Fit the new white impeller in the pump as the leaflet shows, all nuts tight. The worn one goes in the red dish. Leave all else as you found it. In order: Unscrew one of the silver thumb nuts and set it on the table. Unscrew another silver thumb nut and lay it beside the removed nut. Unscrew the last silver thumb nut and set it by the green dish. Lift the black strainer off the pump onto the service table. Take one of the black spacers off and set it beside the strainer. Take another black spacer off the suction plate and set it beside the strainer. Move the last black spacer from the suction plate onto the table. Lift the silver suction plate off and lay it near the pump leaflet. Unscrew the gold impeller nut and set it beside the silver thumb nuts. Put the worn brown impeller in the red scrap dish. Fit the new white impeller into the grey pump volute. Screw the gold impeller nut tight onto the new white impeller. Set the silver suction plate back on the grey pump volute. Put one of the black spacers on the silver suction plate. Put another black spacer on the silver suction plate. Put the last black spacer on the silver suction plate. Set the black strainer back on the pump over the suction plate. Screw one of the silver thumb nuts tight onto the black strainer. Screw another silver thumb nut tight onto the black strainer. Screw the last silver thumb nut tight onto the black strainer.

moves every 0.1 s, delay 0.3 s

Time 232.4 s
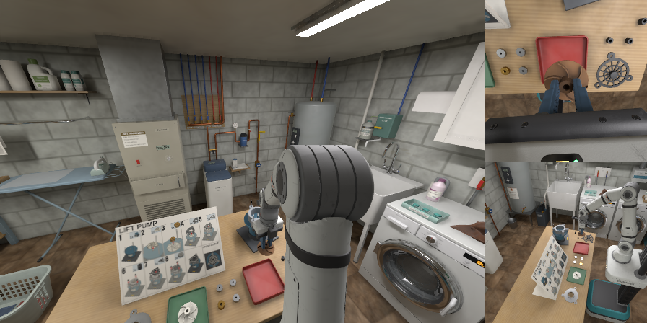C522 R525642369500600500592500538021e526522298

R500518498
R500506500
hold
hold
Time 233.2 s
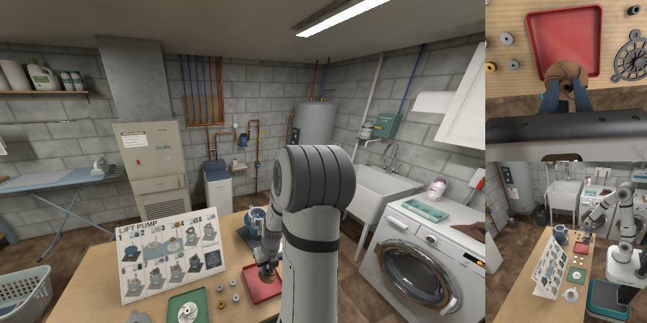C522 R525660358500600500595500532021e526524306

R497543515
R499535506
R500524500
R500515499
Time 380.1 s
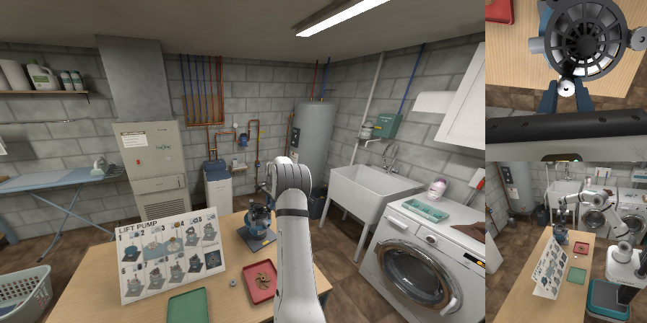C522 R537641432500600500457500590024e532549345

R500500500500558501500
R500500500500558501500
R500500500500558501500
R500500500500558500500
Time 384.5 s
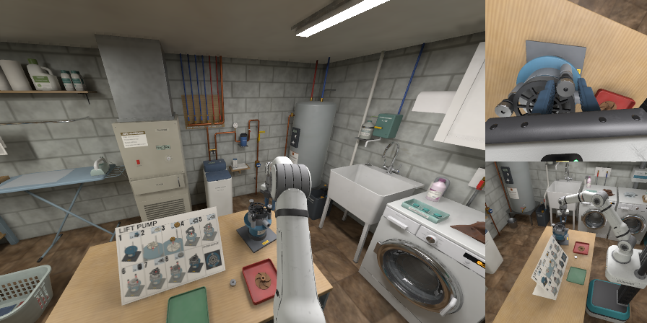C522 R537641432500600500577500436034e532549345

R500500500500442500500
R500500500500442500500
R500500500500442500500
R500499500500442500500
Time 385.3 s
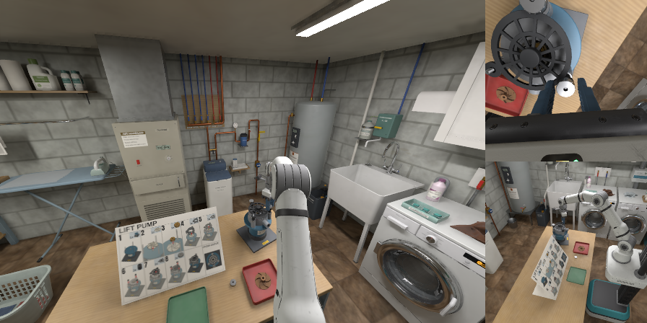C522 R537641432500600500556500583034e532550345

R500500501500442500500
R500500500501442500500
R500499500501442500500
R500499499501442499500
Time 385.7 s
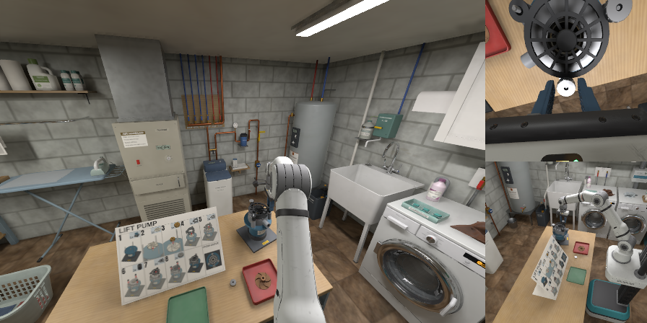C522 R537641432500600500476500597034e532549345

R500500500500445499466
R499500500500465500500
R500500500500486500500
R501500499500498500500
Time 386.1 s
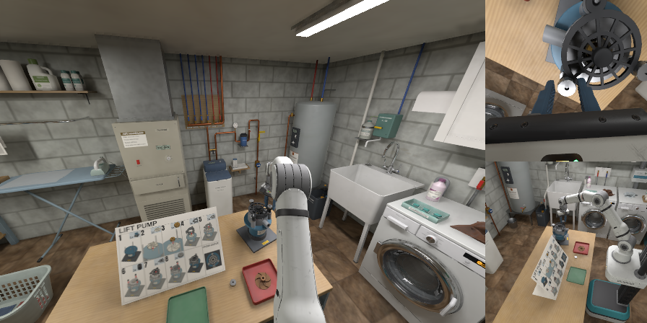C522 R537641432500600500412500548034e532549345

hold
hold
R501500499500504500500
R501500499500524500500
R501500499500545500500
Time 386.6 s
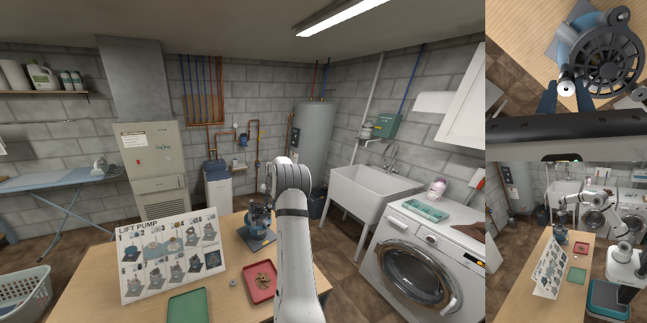C522 R537641432500600500404500528026e532549345

R500500499500556500500
R500500499500558501500
R500500499500559501500
R500500500500558501500
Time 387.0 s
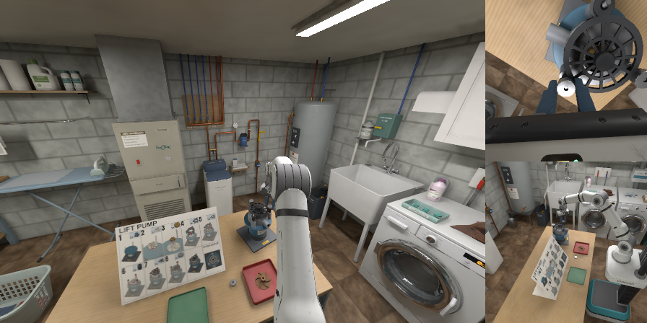C522 R537641432500600500418500557026e532549345

R500500500500558500500
R500500500500558500500
R500500500500558501500
R500500500500558501500
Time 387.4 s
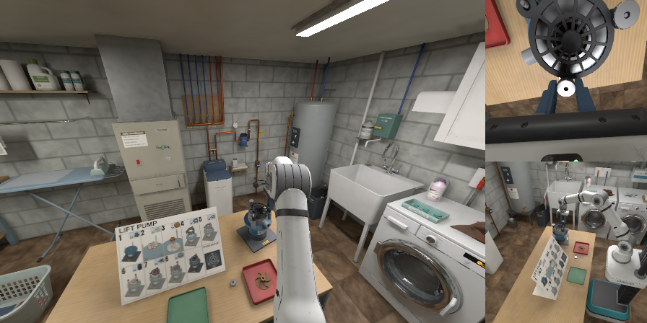C522 R537641432500600500487500599026e532549345

R500500500500558500500
R500500500499558500500
R500500500499558501500
R500500500500558501500
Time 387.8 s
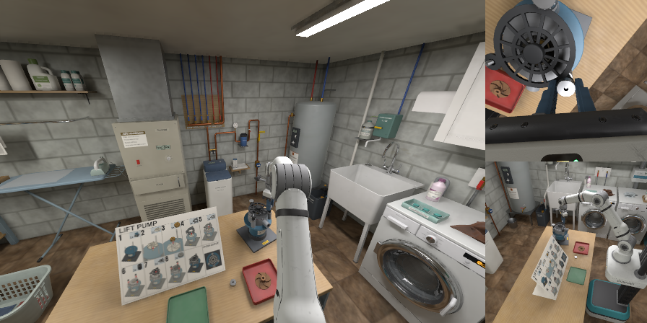C522 R537641432500600500564500577026e532549345

R501500500500558501500
R501500500500559501500
R501500500500559501500
R501500500500558501500
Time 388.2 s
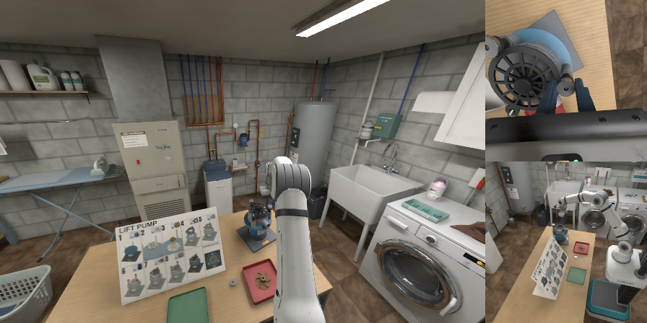C522 R537641432500600500600500504026e532549345

R501500500500558501500
R501500500500558500500
R501500500500558500500
R501500500500558500500
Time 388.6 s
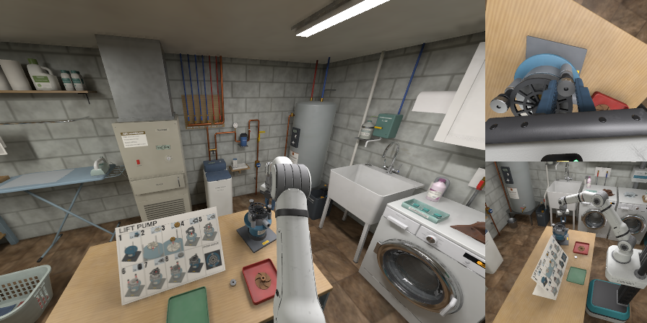C522 R537641432500600500570500428026e532549345

R501500500500558500500
R501500500500558500500
R501500500500558500500
R501500500500558500500
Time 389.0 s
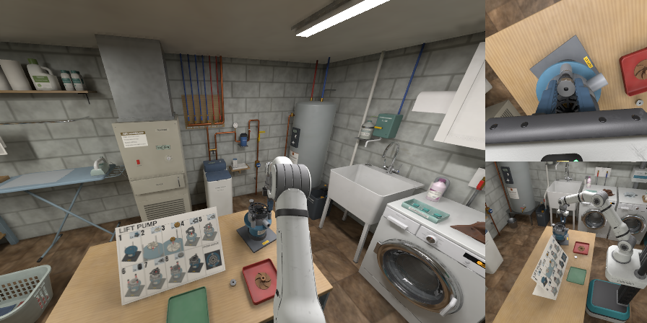C522 R537641432500600500494500400026e532549345

R501500499500558500500
R501500499500555500500
R501500499500535500500
R501500499500514500500
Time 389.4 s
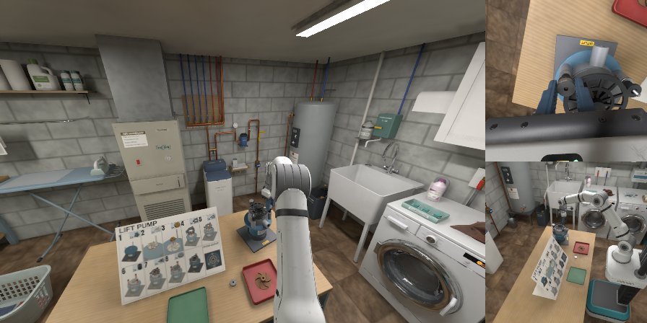C522 R537641432500600500422500437026e532549345

hold
hold
R501500499500499500510
R501500499500499500508
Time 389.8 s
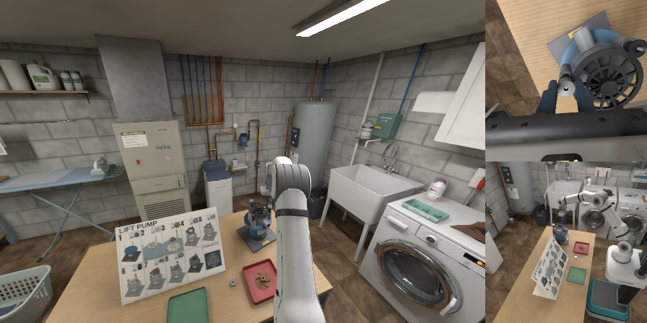C522 R537641432501600500401501485026e532549345

hold
R500499500
R499499500500496500500
R499500500500477500500
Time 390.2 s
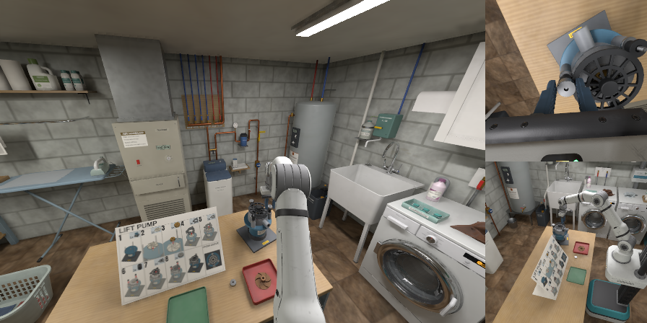C522 R537641432501600500401501485034e532549345

R500500500500456500500
R500500500500444500500
R500499500500442500500
R500500500500442500500
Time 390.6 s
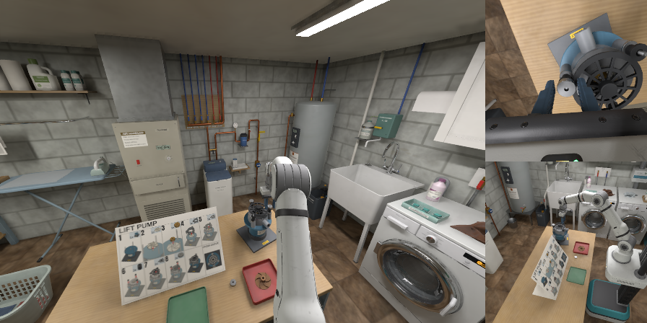C522 R537641432501600500404501472034e532549345

R500500500500442500500
R500500500500442500500
R500499499500442500500
R500499499500442500500
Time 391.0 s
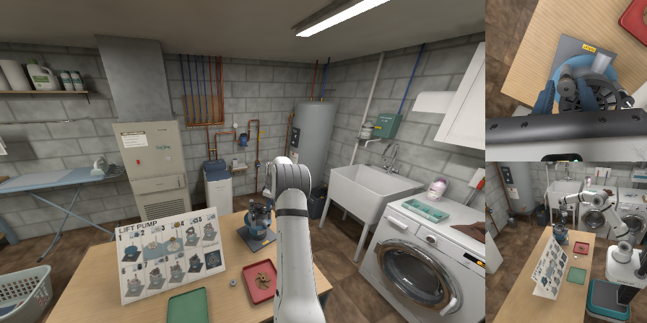C522 R537641432501600500454500411034e532549345

R500500500500442500500
R501500500500442500500
R501500500500442500500
R500500500500442500500
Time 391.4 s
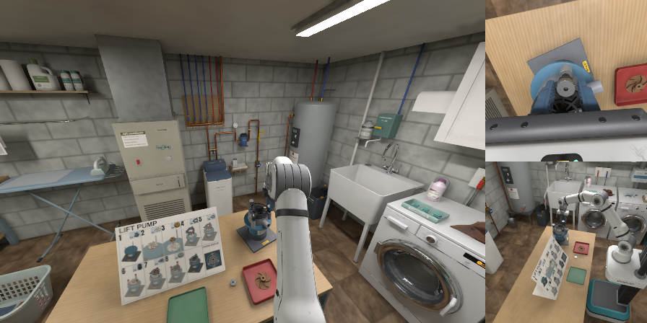C522 R537641432500600500535500406034e532549345

R500500500500442500500
R500500500500442500500
R500499499500442500500
R500499499500442500500
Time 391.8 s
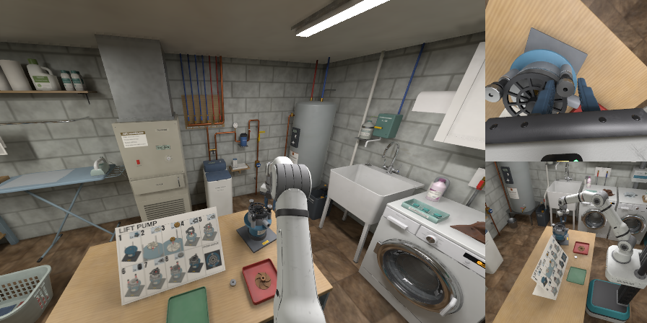C522 R537641432500600500593500463034e532549345

R500500500501442500500
R500500500501442500500
R500500500500442499500
R500500500500442499500
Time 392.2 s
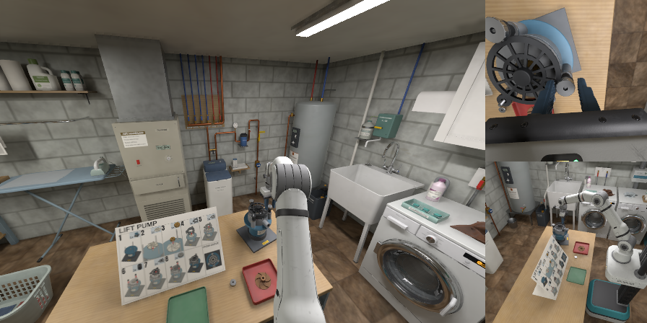C522 R537641432500600500590500544034e532549345

R500500500500442500500
R500500500500442500500
R500499500500442500500
R500500500501442500500
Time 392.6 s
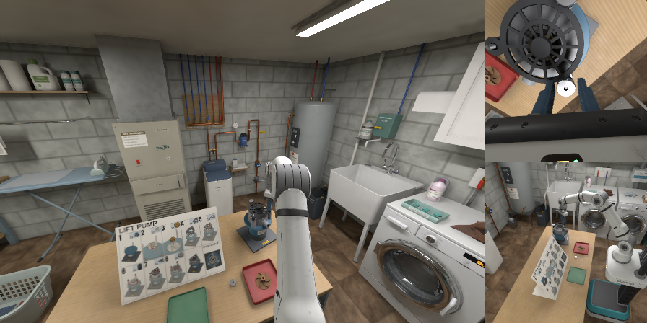C522 R537641432500600500528500596034e532549345

R500500500501442500500
R500499499500442500500
R500499499500446500466
R500500500500465500500
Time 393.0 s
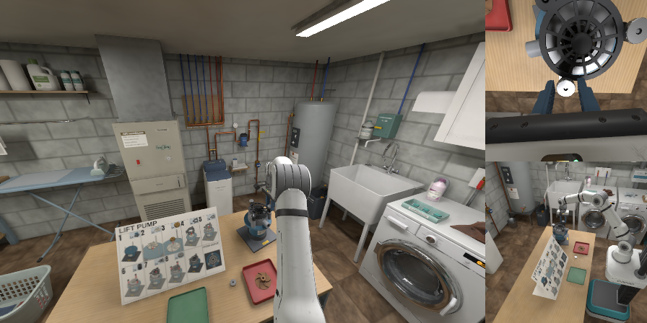C522 R537641432500600500447500585034e532549345

R500500500500486500500
R500500500
hold
hold
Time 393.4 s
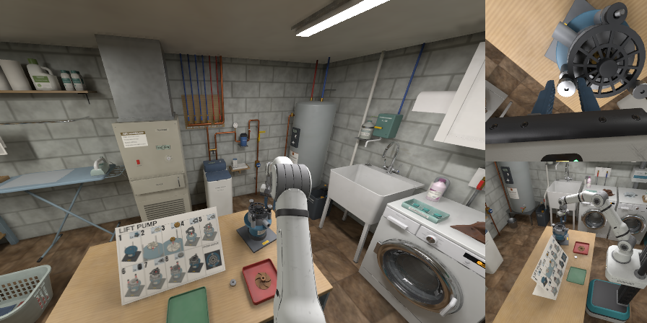C522 R537641432500600500405500530033e532549345

R501500500500504500500
R501500500500523500500
R501500500500545500500
R501501500500556500500
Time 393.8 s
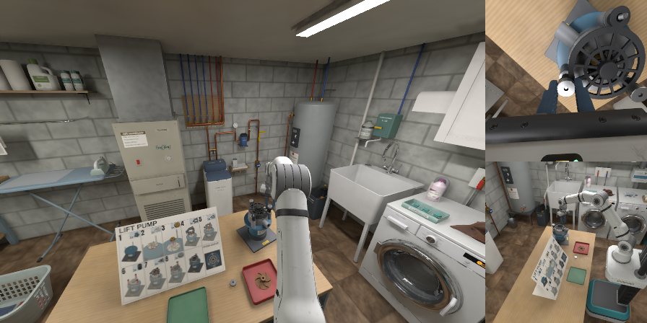C522 R537641432500600500404500528024e532549345

R501501500500558500500
R501501500500558500500
R501501500500558500500
R501501500500558500500
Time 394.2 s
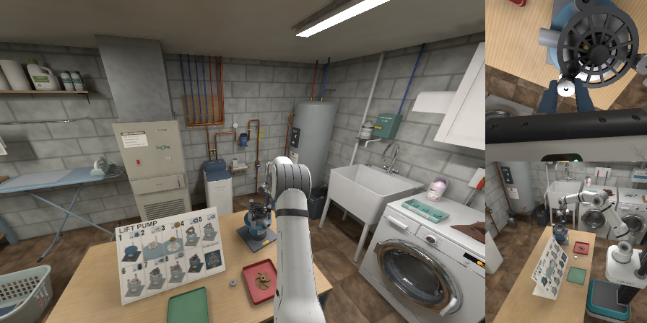C522 R537641432500600500431500572024e532549345

R501501500500559500500
R501501500500559500500
R501501500500558501500
R501501500500558501500
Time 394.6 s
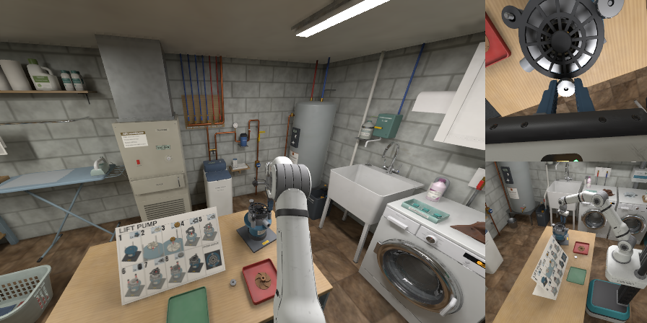C522 R537641432500600500507500600024e532549345

R501501500500558500500
R501501500500559500500
R501501500500559501500
R501500500500558501500
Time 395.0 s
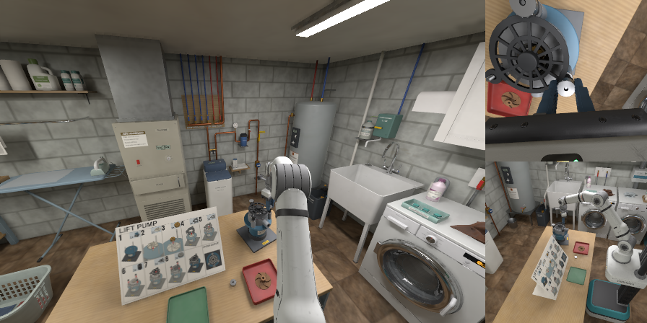C522 R537641432500600500579500562024e532549345

R501500500500558501500
R501500500500558501500
R501500500500558501500
R501500500500559501500
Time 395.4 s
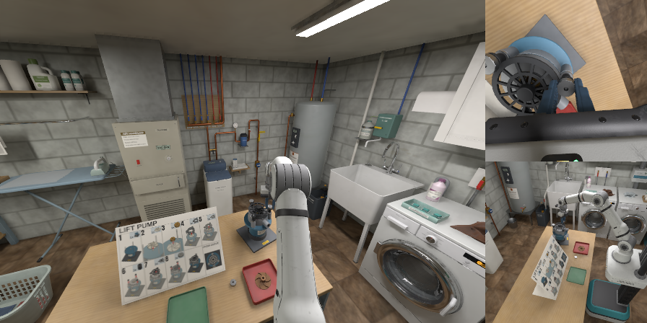C522 R537641432500600500599500483024e532549345

R501500500500559501500
R501500500500558501500
R501500500500558501500
R501500500500559501500
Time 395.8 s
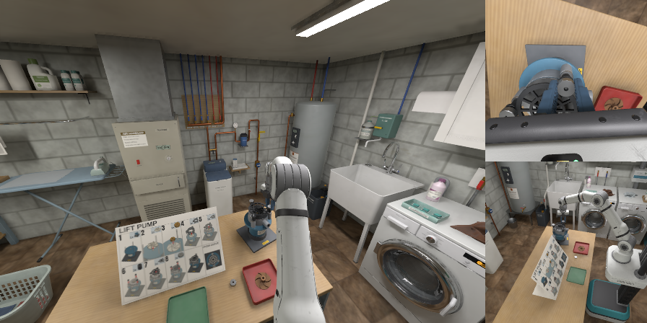C522 R537641432501600500554500416024e532549345

R501500500500559500500
R501500500500558500500
R501500500500558500500
R501500500500558500500
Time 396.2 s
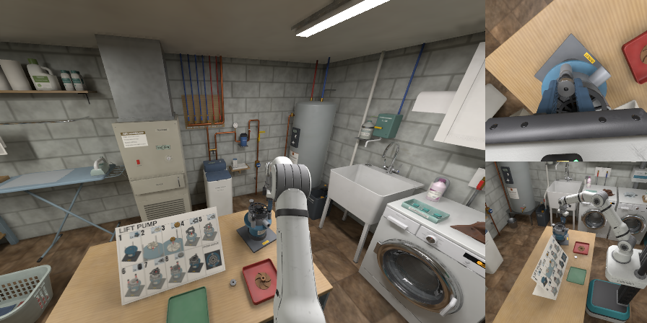C522 R537641432500600500473500404024e532549345

R501500500500554500500
R501500500500535500500
R501500500500514500500
hold
